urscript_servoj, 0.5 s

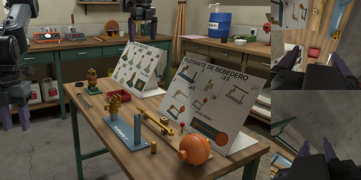R joints 11 1 14 67 8 -78 8, 473 -353 191, 1 0 -100, -50 -87 0, 40. L joints -23 8 -17 131 1 -106 18, 272 170 369, 0 0 -100, 0 -100 0, 94. Torso joints 786. Base. Camera 1118 -334 510, -82 45 -36, 48 88 0
servoj([0.2002, 0.0202, 0.2490, 1.1701, 0.1322, -1.3618, 0.1461]) # right
rq_move(147) # right
servoj([-0.4065, 0.1336, -0.2936, 2.2799, 0.0092, -1.8534, 0.3128]) # left
rq_move(0) # left
set_torso([0.786])
set_base([0.000, 0.000, 0.0000])

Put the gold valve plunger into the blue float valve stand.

servoj([0.1997, 0.0196, 0.2477, 1.1707, 0.1328, -1.3618, 0.1467]) # right
servoj([-0.4069, 0.1336, -0.2927, 2.2804, 0.0093, -1.8535, 0.3120]) # left
set_base([-0.004, 0.037, 0.1486])
